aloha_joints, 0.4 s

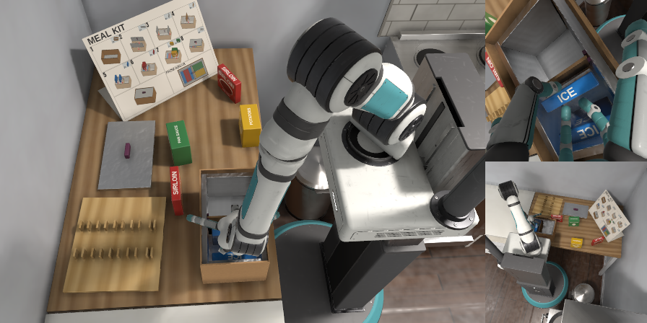R joints -35 37 130 -47 35 -12, 384 101 127, 7 -46 -89, 1 89 -46, 39, tips 0 -26 147, 112 -37 129, 18 25 148, -15 21 147, -112 -36 129. Torso joints 892. Base. Camera 421 544 1112, -6 -56 -83, -100 6 3
[-0.610, 0.648, 2.270, -0.813, 0.606, -0.202, 0.25, 0.000, -0.026, 0.147, 0.112, -0.037, 0.129, 0.018, 0.025, 0.148, -0.015, 0.021, 0.147, -0.112, -0.036, 0.129, 0.892, 0.000, 0.000, 0.000]

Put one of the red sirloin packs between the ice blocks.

[-0.592, 0.573, 2.308, -0.785, 0.608, -0.254, 0.23, 0.000, -0.025, 0.147, 0.112, -0.037, 0.130, 0.015, 0.021, 0.146, -0.016, 0.021, 0.147, -0.112, -0.036, 0.129, 0.892, 0.000, 0.000, 0.000]
